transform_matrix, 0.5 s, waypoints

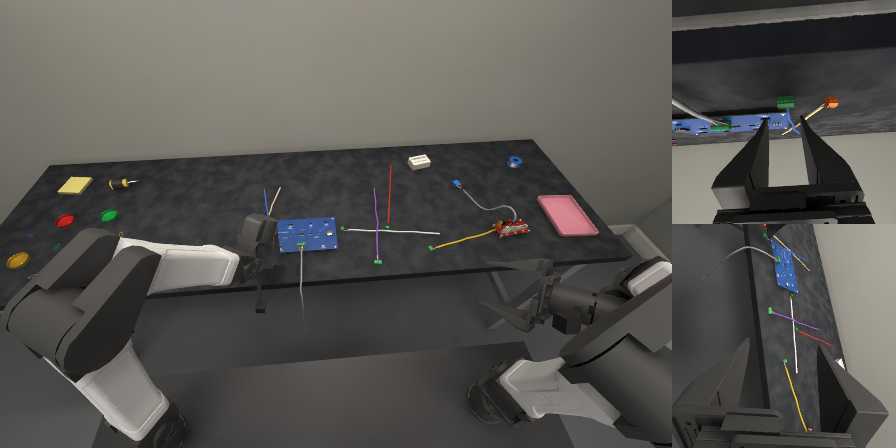R 235 -316 1015, 62 62 -48, 73 -23 65, 75. L 440 145 834, 72 1 -70, -3 100 -1, 35. Head -5 52. Camera 29 -6 1499, 61 -5 -79, -9 -100 0
right matrix: -0.295 0.726 0.621 0.235 0.750 -0.227 0.621 -0.316 0.592 0.649 -0.478 1.015; gripper: 0.075
left matrix: -0.696 -0.028 0.718 0.440 -0.026 1.000 0.014 0.145 -0.718 -0.009 -0.696 0.834; gripper: 0.035
head: -0.086 0.912

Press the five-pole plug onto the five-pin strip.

left matrix: -0.701 -0.023 0.713 0.438 -0.016 1.000 0.017 0.147 -0.713 0.000 -0.701 0.818
head: -0.090 0.912
